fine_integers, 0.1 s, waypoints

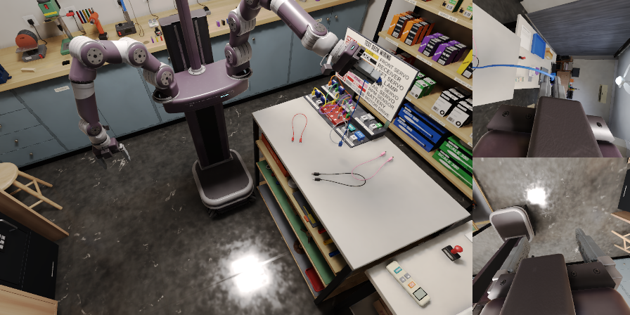R 238 -499 120, 0 0 -100, 0 -100 0, 94. L 624 426 498, 76 53 -38, 46 -3 89, 8. Base. Camera 1115 -183 978, -61 17 -78, 36 93 -8
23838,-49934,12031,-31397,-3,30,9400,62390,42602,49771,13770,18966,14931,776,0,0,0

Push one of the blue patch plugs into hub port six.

23815,-49936,12044,-31403,-2,14,9400,62470,42686,49787,13773,18964,14936,0,-47,-11,-1
